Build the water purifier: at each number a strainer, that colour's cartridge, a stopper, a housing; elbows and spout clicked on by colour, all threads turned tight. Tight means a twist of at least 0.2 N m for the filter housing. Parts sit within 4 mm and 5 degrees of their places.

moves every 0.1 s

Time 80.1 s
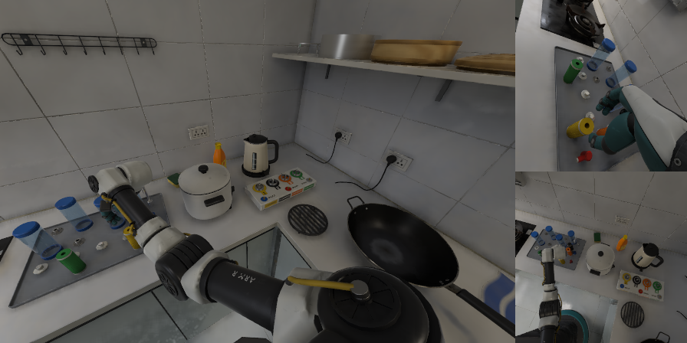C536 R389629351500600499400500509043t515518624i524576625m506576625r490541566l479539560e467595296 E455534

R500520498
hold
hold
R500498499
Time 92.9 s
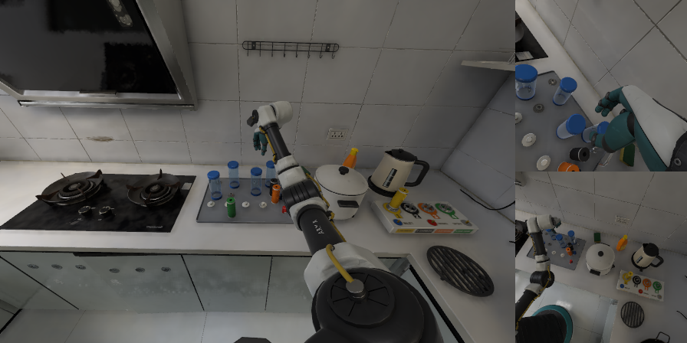C536 R506599426497600499461500592032t515523624i524570626m507570626r490540566l479539560e533586336 E455534

R474534484500513499500i500494500m500494500
R471541482500516499500t500504500m500497500
R468545481500517499500i500497499m500497499
R468546480500518500500t501511497i499494498m499494497r500500498l500500498
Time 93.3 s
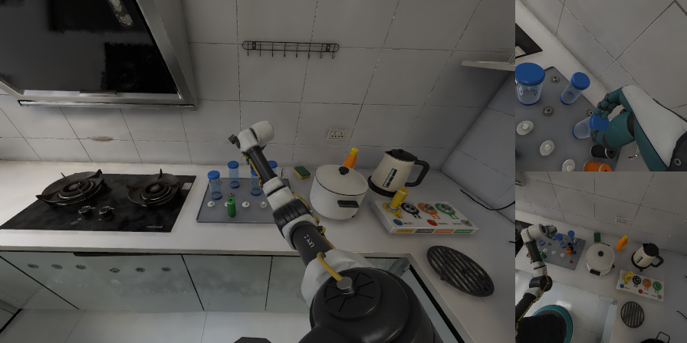C536 R495615420498600499480500598023t515527624i524565625m507565625r490540566l479539559e529599330 E455534

R468546480500518500500t500503499i500498499m500498499r500499500l500499500
R468546480500518499500t500499501i500502501m500501501r500500501l500500501
R468546481500518499500l500500501
R468546481500517499500t500497501m500502501
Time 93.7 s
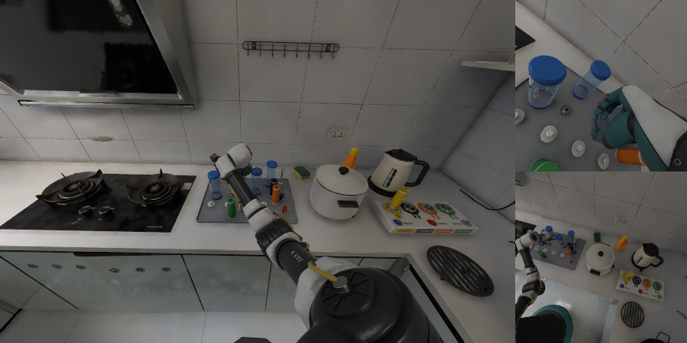C536 R483633413499600499504501600022t515528625i524565626m506565625r490540566l479539560e517610321 E455534

R468546481500517499500
R469544481500517499500
R474536484501515499500
R480526488501511499500
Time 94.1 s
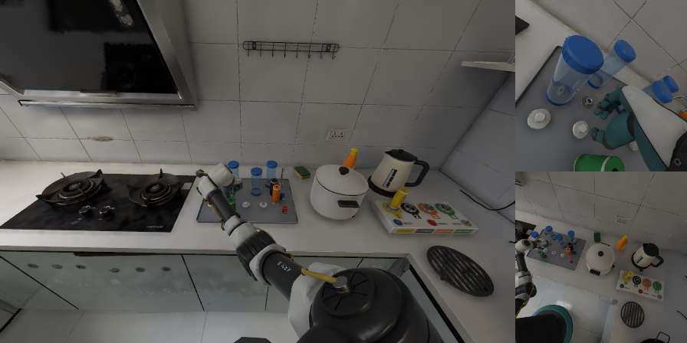C536 R472650407500600500525500597022t515528624i524565626m506565625r490540566l479539560e505613313 E455534

R489514492
R496504496500502500500
hold
hold
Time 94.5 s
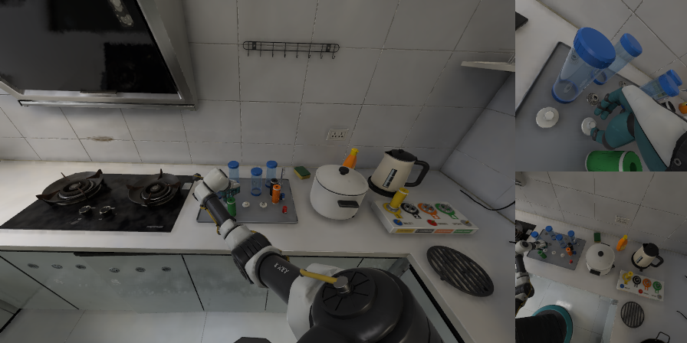C536 R470652406500600500528500596022t515528624i524565626m506565625r490540566l479539560e502613312 E455534

hold
hold
R500503497
R500509497
R500515496
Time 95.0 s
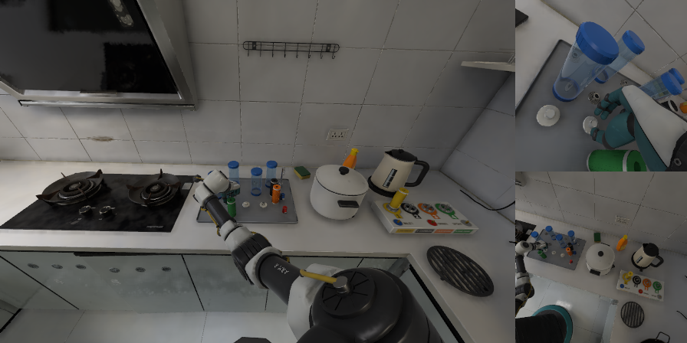C536 R470655406500600500528500596022t515528624i524565626m506565625r490540566l479539560e502614311 E455534

R500514498
R500509498
hold
hold
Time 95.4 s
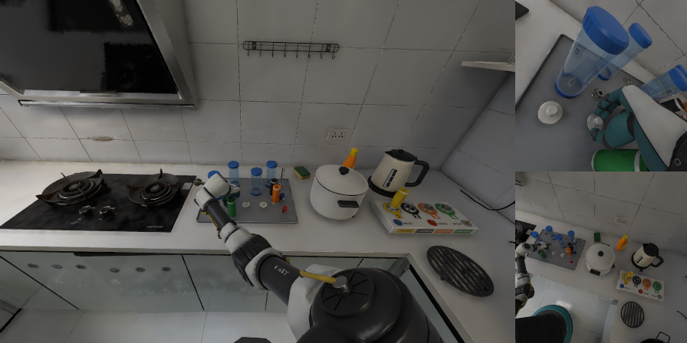C536 R470658406500600500528500596022t515528624i524565626m506565625r490540566l479539560e502614311 E455534

hold
hold
Rt500502500i500498500m500498500
Rt500505500i500494500m500495500
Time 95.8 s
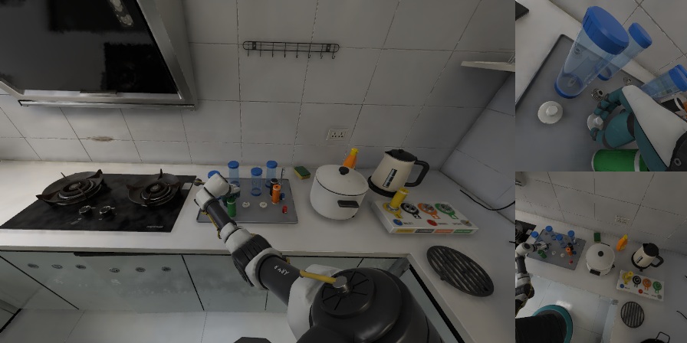C536 R470658406500600500528500596021t515529624i524565626m506564625r490540566l479539560e502615311 E455534

Rt500505500m500495500
Rt500505500i500499500m500495500
Rt500504500m500495500
R500499498t500499500m500495500
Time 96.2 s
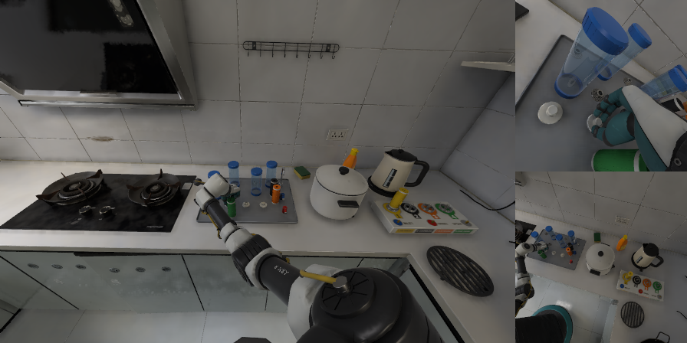C536 R470658406500600500528500596013t515533625i524563626m506559626r490540566l479539560e502614311 E455534

Rt500501499i500497499m500499499
Rt501508497i499494498m500497498r500500499l500500499
Rt501515495i499491497m500495497r500500497l501500497
hold
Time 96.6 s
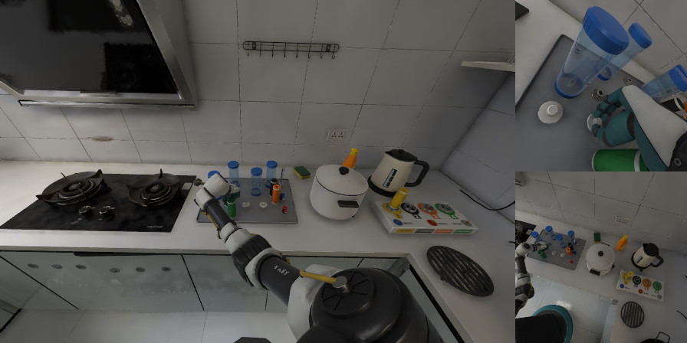C536 R470658406500600500528500596008t516535624i523559625m507558625r490540564l479539558e502615311 E455534

Rt500511497i499495499m499494497r500500497
Rt500512497m499493497r500500497l500500497
Rt501513496i499494499
R500496499t501514496i499494498m500492497r500500497
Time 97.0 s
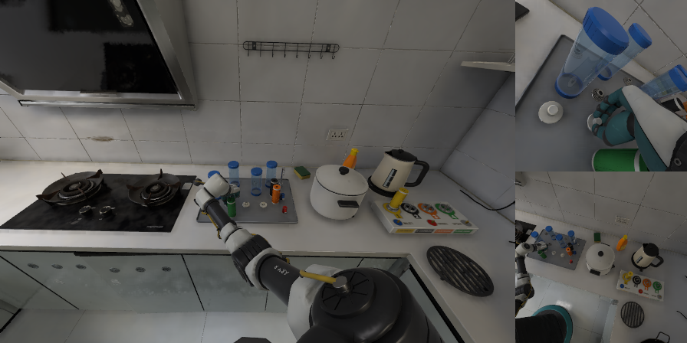C536 R470658406500600500528500596008t516535624i523559625m506558625r490540561l479539555e502615311 E455534

R500493499t501515494i499493497m500491496r500500497l501501498
R500489499
R500485499t501516495r500501497l500501498
R502479501500497500500
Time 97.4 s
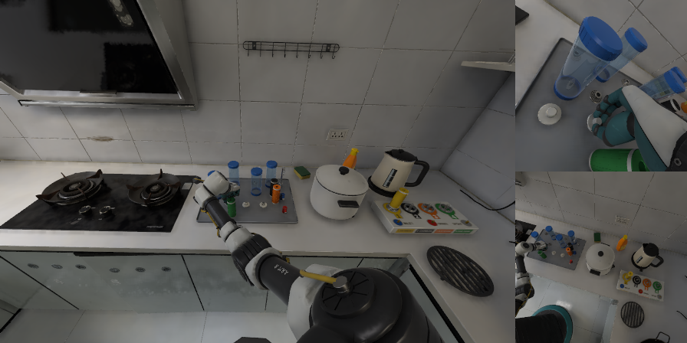C536 R470655405500600500528500596007t516536624i524559625m506557625r491541558l479540553e502614311 E455534

R505473505500493500500
R510464510500488500500i499493498r499501499l500501499
R514456514500484500500
R516449516500482500500
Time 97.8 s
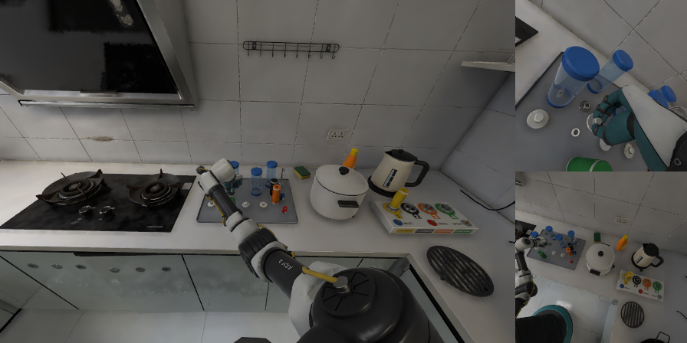C536 R474641410500600500512500599007t516536624i524559625m506557625r490542557l478541552e506613315 E455534

R516446517500481500500r500501499l500501499
R515445517500480500500
R515446517500480500500
R515446516500480500500
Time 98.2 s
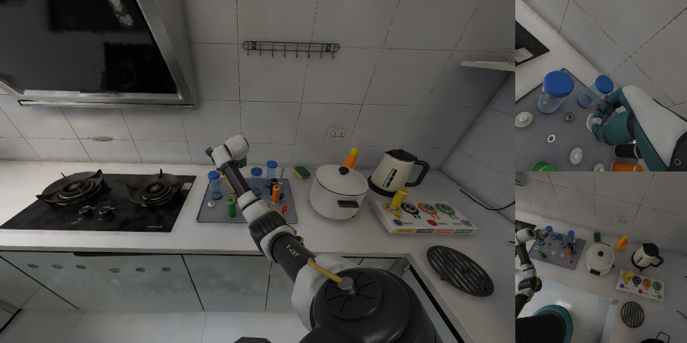C536 R479622417500600500486500599007t516536624i524558625m506557625r490542556l478542551e512605324 E455534

R516446517500480501500
R516446516500480501500
R516447517500481500500
R514453514501483500500
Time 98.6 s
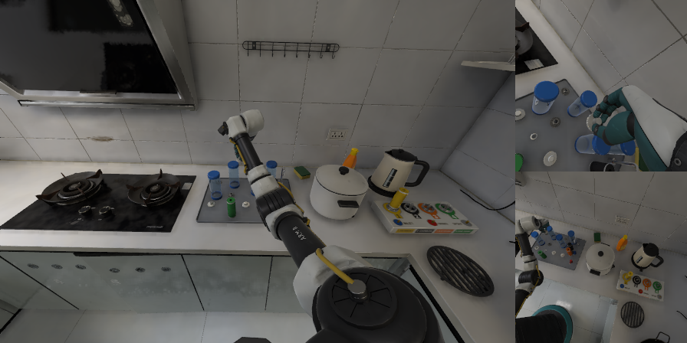C536 R485602424500600499461501592007t516536624i524558625m506557625r490542556l478542551e516591333 E455534

R511463510501487500500
R507476505500491500500
R503487502500496500500
hold
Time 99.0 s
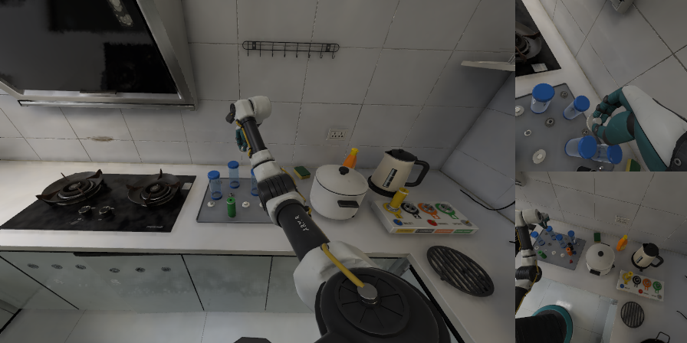C536 R488594427500600500451500587007t516536624i524558625m506557625r490542556l478542551e516581337 E455534

hold
hold
B500500499
B500498494
B501495483
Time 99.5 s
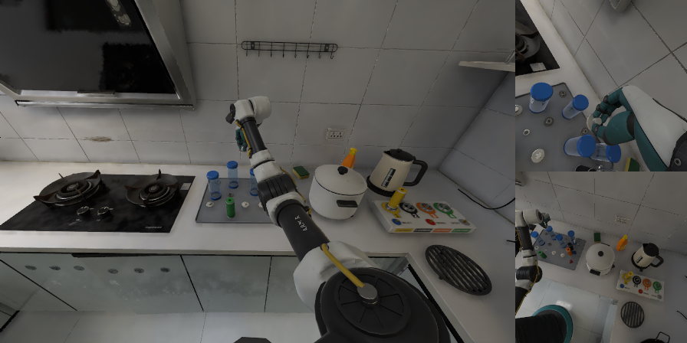C536 R488594427500600500452500587007t516536624i524558625m506557625r490542556l478542551e516581337 E455534

B502492471
R502499499 B503489460
B503486450
B503484441
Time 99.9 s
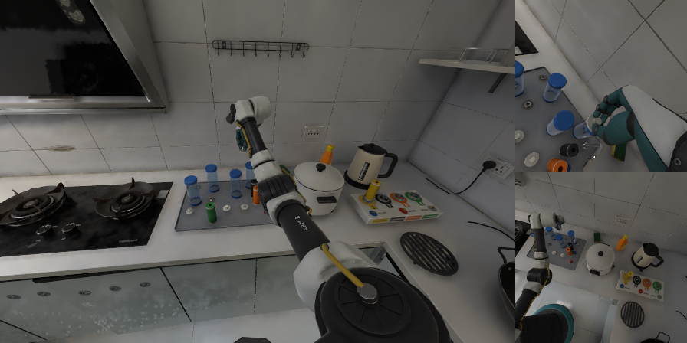C536 R488594427500600500452500588007t516536624i524558625m506557625r490542556l478542551e514581336 E455534

B503482433
B503480427
B504479422
B504478419
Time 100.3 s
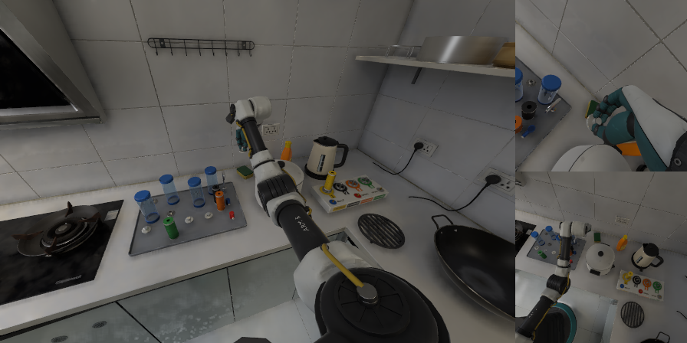C536 R488594427500600500452500588007t516536624i524558625m506557625r490542556l478542551e513582336 E455534

B504478418
B504478419
B504478421
B503479426
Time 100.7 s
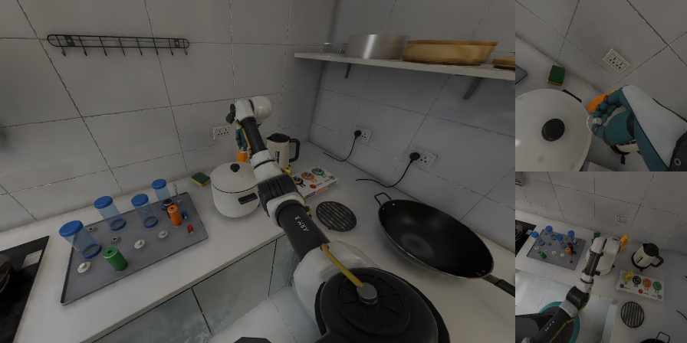C536 R488594426500600500452500587007t516536624i524558625m506557625r490542556l478542551e513582336 E455534

B503481431
B503484440
B503486449
B502489458
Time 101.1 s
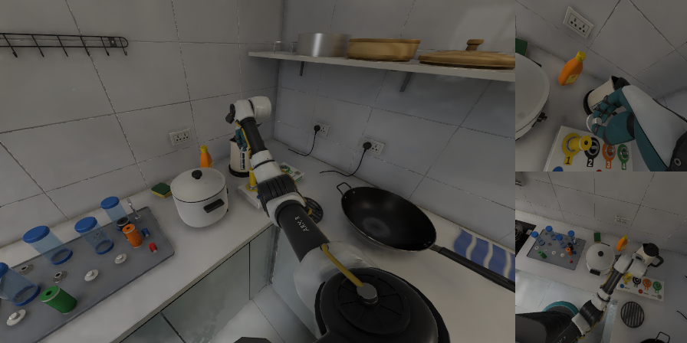C536 R487594426500600500452500587007t516536624i524558625m506557625r490542556l478542551e514582336 E455534

B502492469
B501495481
B501498492
hold
